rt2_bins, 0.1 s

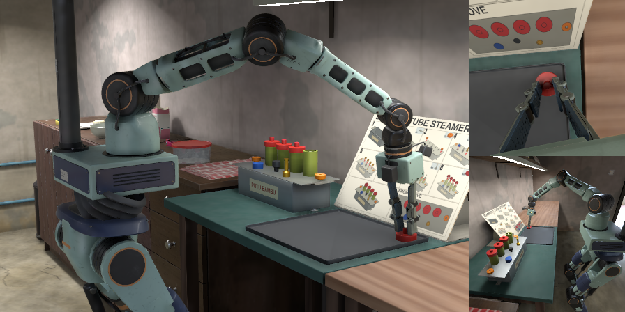R 570 -385 824, 20 3 -98, 14 -99 0, 25. Base. Camera -650 -1540 1283, 53 83 -17, 84 -54 -1

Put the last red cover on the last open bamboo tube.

0 128 128 129 128 128 128 238 128 128 128
